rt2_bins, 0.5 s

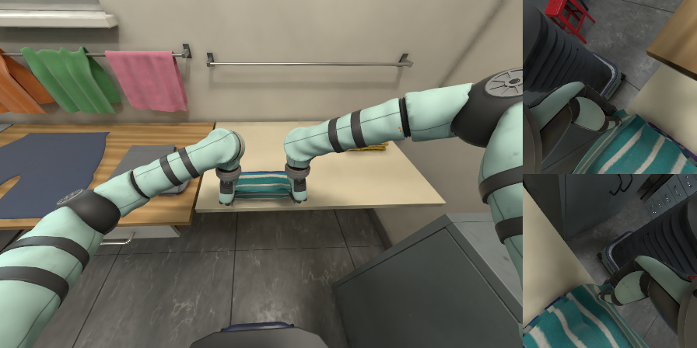R 527 -130 808, 46 7 -89, -88 -13 -46, 0, tips 12 30 105, 17 40 105, 6 39 106. L 527 72 809, 46 -7 -88, 87 -13 47, 0, tips 12 -30 105, 18 -40 105, 5 -39 106. Base. Head -3 34. Camera 205 -5 1271, 67 -4 -75, -5 -100 1

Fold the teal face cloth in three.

0 128 128 128 128 128 128 255 128 128 128 128 128 128 128 128 128 128 128 128 128 128 128 255 128 128 128 128 128 128 128 128 128 136 128 128 128 128
